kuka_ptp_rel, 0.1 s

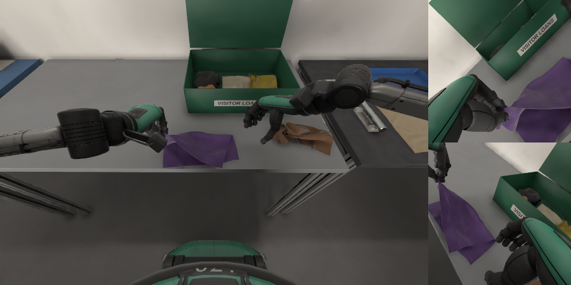R joints 85 71 -84 126 81 -47 30, 436 -118 122, -15 26 -95, 85 52 1, 52, tips 15 13 125, 21 80 125, 4 80 125, -13 78 122, -27 80 109. L joints 91 73 -98 143 30 -61 72, 432 147 115, 21 -4 -98, -95 23 -22, 0, tips 16 -41 125, 21 -52 126, 4 -49 126, -13 -47 122, -28 -49 110. Torso joints 231. Base. Head 0 46. Camera 139 0 473, 59 0 -81, 0 -100 0

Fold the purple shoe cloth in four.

R: PTP_REL {A1 -0.12, A2 1.88, A3 0.46, A4 0.58, A5 1.51, A6 0.06, A7 -0.36}
R: GRIP(44.1)
R: SET_thumb({thumb_x 0.0, thumb_y 1.2, thumb_z 0.0})
R: SET_index({index_x 0.0, index_y -1.6, index_z 0.0})
R: SET_middle({middle_x 0.0, middle_y -1.3, middle_z 0.0})
L: PTP_REL {A1 2.43, A2 -1.15, A3 2.38, A4 -0.20, A5 6.06, A6 -2.58, A7 -2.10}
